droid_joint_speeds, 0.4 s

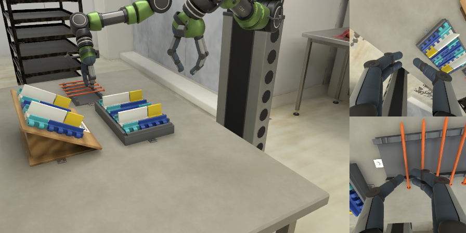R joints 15 15 67 40 -87 82, 549 -271 60, 0 0 -100, -17 -98 0, 15, tips 0 -16 145, 12 16 147, -12 16 146. L joints 13 2 113 39 -100 118, 482 240 232, 0 0 -100, 48 -88 0, 22, tips 0 20 145, 12 -19 147, -12 -19 147. Torso joints 826. Base. Camera 1066 879 482, -58 -69 -42, -77 64 1

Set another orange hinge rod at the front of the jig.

[0.00, 0.03, -0.12, 0.01, 0.05, -0.06, 0.88, 0.000, 0.000, 0.000, 0.000, 0.000, 0.000, 0.000, 0.000, 0.000, 0.00, 0.00, 0.00, 0.00, 0.00, 0.00, 0.82, 0.000, 0.000, 0.000, 0.000, 0.000, 0.000, 0.000, 0.000, 0.000, 0.000, 0.000, 0.000, 0.000]
